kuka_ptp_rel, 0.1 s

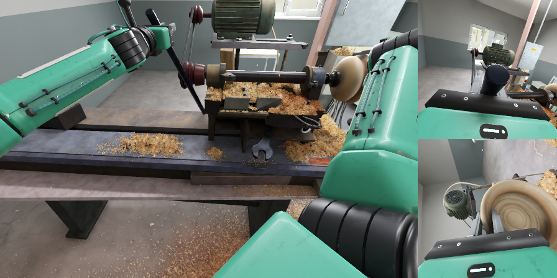R joints 143 64 90 35 107 87 -8, 336 -1007 337, 93 -9 -35, -35 1 -94, 22. L joints 100 -14 -83 55 25 -13 -110, 694 -384 462, 52 -85 8, -85 -52 2, 23. Torso joints 597. Camera 116 -56 560, 59 -50 -63, -65 -76 0

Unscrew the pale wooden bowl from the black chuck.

R: PTP_REL {A1 0.57, A2 -1.68, A3 0.59, A4 6.45, A5 4.23, A6 1.13, A7 -8.44}
R: GRIP(0.0)
L: PTP_REL {A1 -0.21, A2 0.13, A3 0.18, A4 0.24, A5 -0.24, A6 -0.11, A7 -0.05}
L: GRIP(0.0)
